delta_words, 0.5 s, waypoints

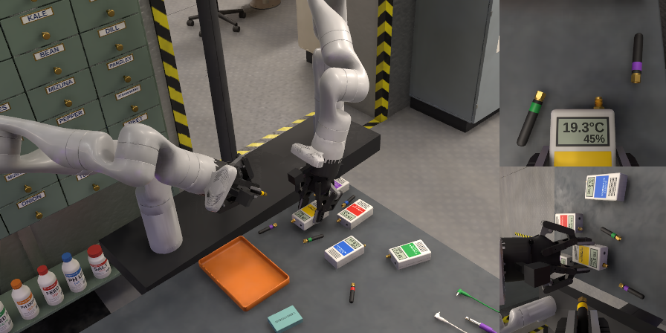R -78 772 951, 55 69 48, -52 73 -45, 8. L 54 928 1051, -28 94 -21, -61 0 79, 44. Camera 971, -6 60 80, 100 10 0

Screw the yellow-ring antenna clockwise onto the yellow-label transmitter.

R right 52 down 32 away 44 tipaway 3 tipright 4 close 8 L right 24 up 41 away 18 tipnear 15 ccw 2 tipleft 18 close 10
